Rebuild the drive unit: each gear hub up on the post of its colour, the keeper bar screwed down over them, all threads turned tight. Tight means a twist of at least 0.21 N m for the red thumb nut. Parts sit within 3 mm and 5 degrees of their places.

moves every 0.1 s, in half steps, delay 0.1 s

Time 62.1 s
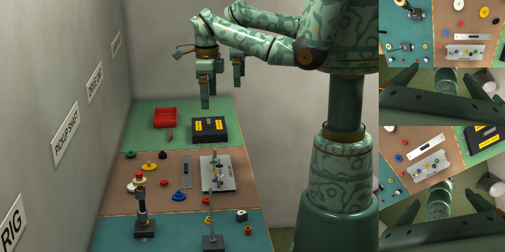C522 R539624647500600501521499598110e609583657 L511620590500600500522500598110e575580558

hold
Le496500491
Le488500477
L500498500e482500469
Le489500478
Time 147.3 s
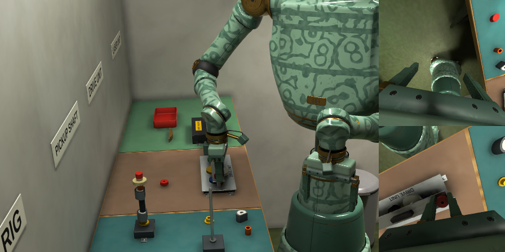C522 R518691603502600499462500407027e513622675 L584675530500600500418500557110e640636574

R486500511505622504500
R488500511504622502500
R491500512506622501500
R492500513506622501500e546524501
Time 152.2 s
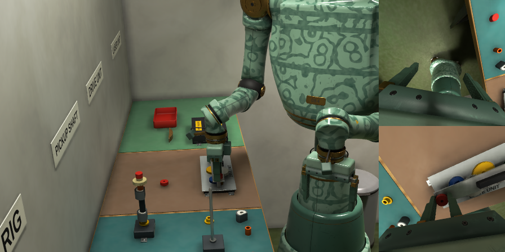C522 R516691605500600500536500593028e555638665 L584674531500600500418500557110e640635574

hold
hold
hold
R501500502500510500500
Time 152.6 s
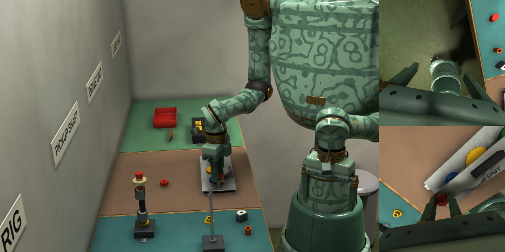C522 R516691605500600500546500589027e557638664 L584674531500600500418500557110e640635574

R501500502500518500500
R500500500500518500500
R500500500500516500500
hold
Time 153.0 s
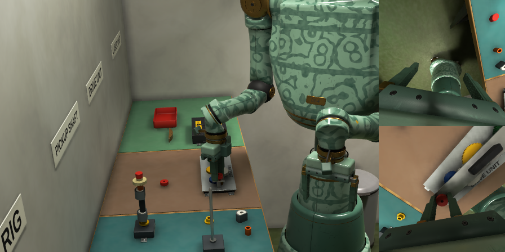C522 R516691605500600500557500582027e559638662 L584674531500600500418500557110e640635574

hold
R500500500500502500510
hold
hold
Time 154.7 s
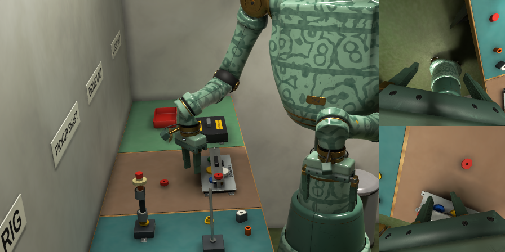C522 R492687612500600501424500564042e523628676 L584674531500600500418500557110e640635574

R443512517498390501500e451470511
R445514516500390500500e458474504
R446516518500390500503e461474502
R448514517498396501500
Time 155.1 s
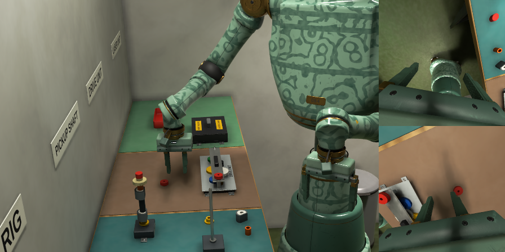C522 R479691616500600501403501477046e513622678 L584674531500600500418500557110e640635574

R454512515498408501500
R474510509498444501500
R492506503498480501500
hold
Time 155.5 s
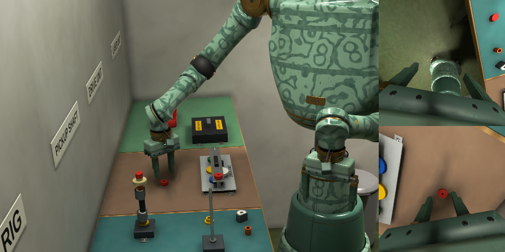C522 R472693618500600500422500438045e509619677 L584674531500600500418500557110e640635574

hold
R500500500
hold
R500502500
R500510500
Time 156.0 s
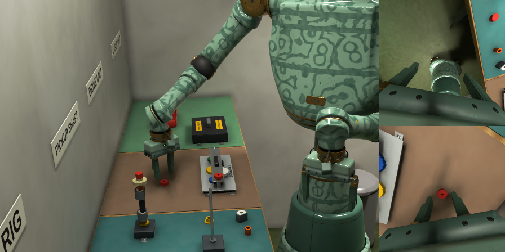C522 R472693618500600500422500438045e509619677 L584674531500600500418500557110e640635574

R500520503500500500492
R498528504
R497532502
R498530501
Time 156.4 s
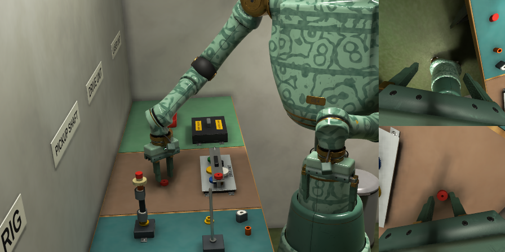C522 R472699619500600500422500438037e511621675 L584674531500600500418500557110e640635574

R500526500501500502500
R500516500
R500506500
R500504500500500500503
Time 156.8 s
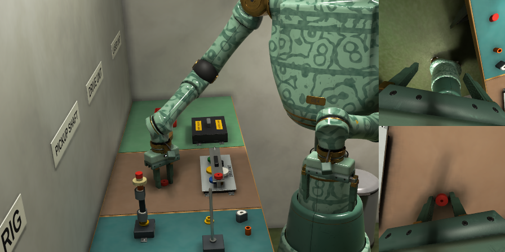C522 R472703619500600500422500438038e511622673 L584674531500600500418500557110e640635574

hold
R501504502
R501504502500500500460
hold
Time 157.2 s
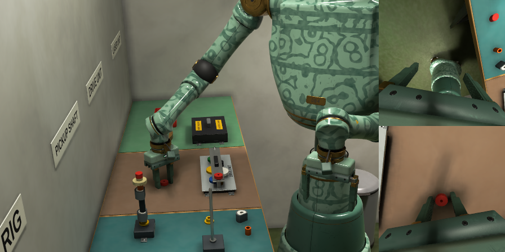C522 R472703618500600501422500438040e511622673 L584674531500600500418500557110e640635574

hold
hold
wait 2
R501470502
R504434502500498500500
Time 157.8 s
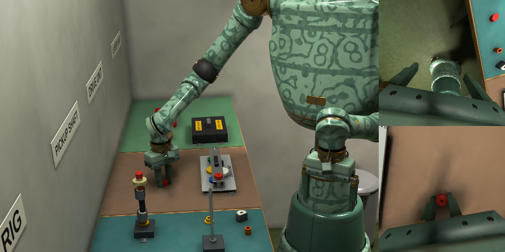C522 R472703619500600501422501438027e511621674 L584674531500600500418500557110e640635574

R511418512499488498500
R524424522499472498500e489470556
R539450536500440500500
R550480547500408500500
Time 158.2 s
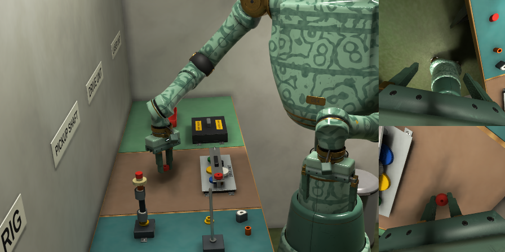C522 R475687622499600500433499426027e508615686 L584674531500600500418500557110e640635574

R554496552502394499500
R555500554502392499500e501460559
R557502553500392500500e503458555
R557502553500392500500e500452550
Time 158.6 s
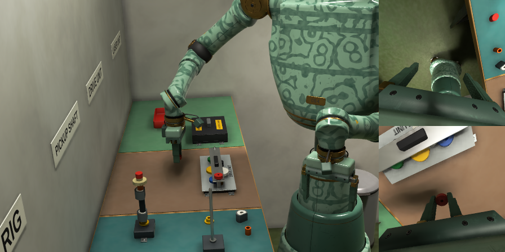C522 R487686633500600500505500400027e508606699 L584674531500600500418500557110e640635574

R557502553500392500500e494448542
R557502553500392500500e490446537
R554502552500392500500e487444530
R554500552502392499500e483442520
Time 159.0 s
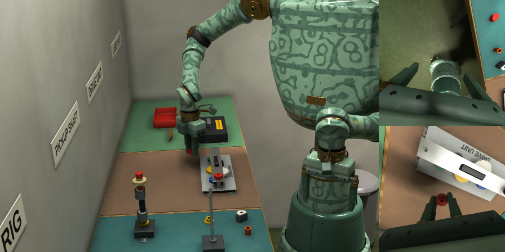C522 R499686645499600500577501436027e506594708 L584674531500600500418500557110e640636574

R555500554502394499500e480442513
R555502551500396500500e479450506
R550502547500404500500e483460500
R543502541502418499500e481466494
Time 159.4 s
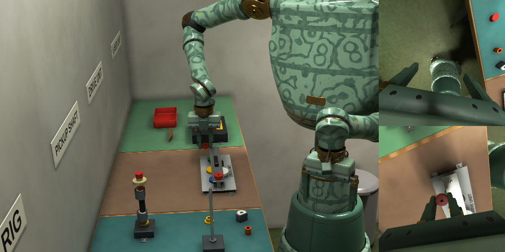C522 R511687656499600500599501510027e502583709 L584674531500600500418500557110e640636574

R525504524502452499500e484480492
R508504507500484500500e492496493
R500502500
hold
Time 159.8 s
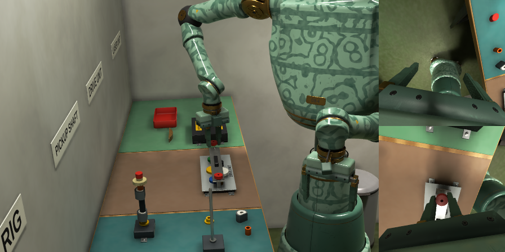C522 R516687660500600500592500540027e500581708 L584674531500600500418500557110e640635574

hold
R502502499
R506502498500500500500
R504502499
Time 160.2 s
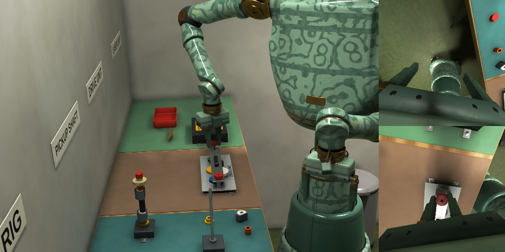C522 R516688660500600500592500539027e501581708 L584674531500600500418500557110e640635574

R502504499
R500504500
R501504502
R501506502
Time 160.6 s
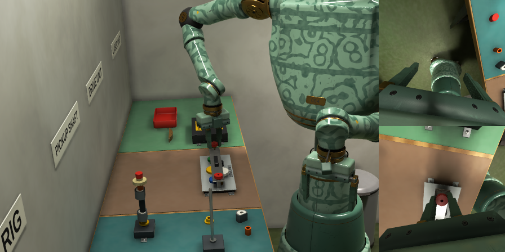C522 R516689660500600500592500539027e501582708 L584674531500600500418500557110e640635574

R500508500
R500510500
R500508500
hold
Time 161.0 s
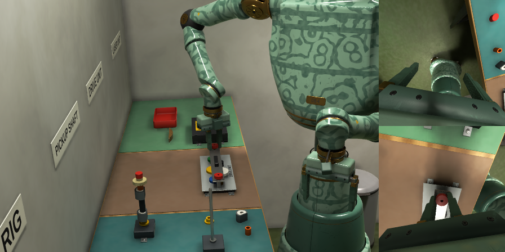C522 R517690660500600500592500539027e503584709 L584674531500600500418500557110e640635574

hold
R500502500500548500500
R500502500500598500500e527516520
R500502500500616500500
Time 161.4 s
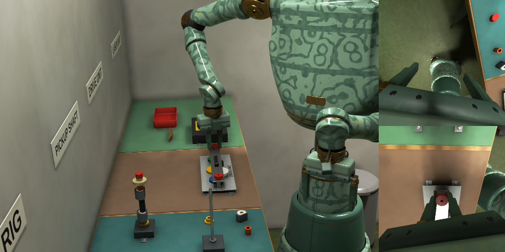C522 R516690660500600500600500505027e505586711 L584674531500600500418500557110e640635574

R500502500500618500500e543524528
R500502500500618500500
R502504499500618500500e562536529
R502504499500618500500
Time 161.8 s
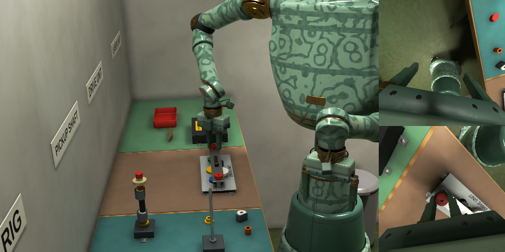C522 R516690660500600500568500426027e515591717 L584674531500600500418500557110e640635574

R502504499499620498500e578544524
R502504499499620498500
R502504499500618500500e583546511
R502504499500618500500
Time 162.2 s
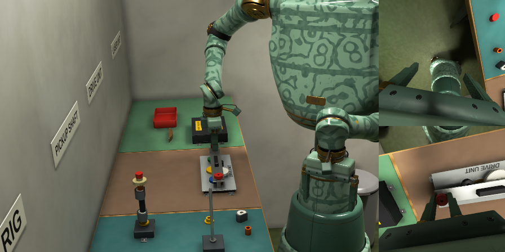C522 R516690660500600500486500401027e531600721 L584674531500600500418500557110e640635574

R502504499499618498500e586548495
R503504498499618498500
R503504498499620498500e584548479
R503504498499620498500
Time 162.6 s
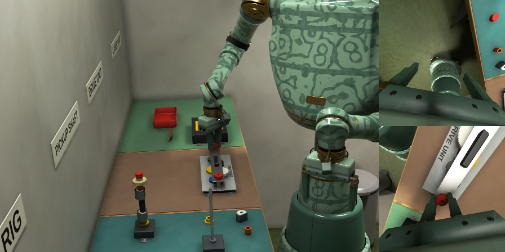C522 R516690660500600500414500449027e549610718 L584674531500600500418500557110e640635574

R503504498499618498500e581546462
R505504496499618498500
R504504495499618498500e577544445
R504504495499618498500
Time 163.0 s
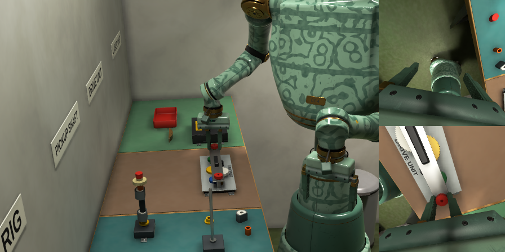C522 R516690660499600501406499534027e566619709 L584674531500600500418500557110e640635574

R504504495499618498500
R504504495498618497500e563536421
R504504492498618497500
R504504492498618497500
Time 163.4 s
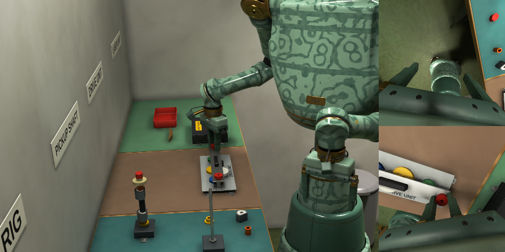C522 R516690661500600501467499594027e580627693 L584674531500600500418500557110e640635574

R504504492496618498500e525514454
R504504492497620500500e506504488
R504504492496612498500e500500503
R504504492496570498500e498498504
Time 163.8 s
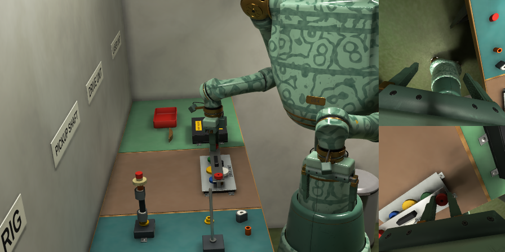C522 R516690661500600501551499586027e583629687 L584674531500600500418500557110e640636574

hold
hold
hold
R502500493497452500510
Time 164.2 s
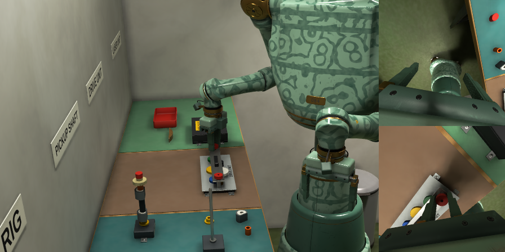C522 R516690661500600501559499581027e582628688 L584674531500600500418500557110e640635574

R502498496497402500500
R502498499497382500500
R500498503498380501500
R500500503498382501500
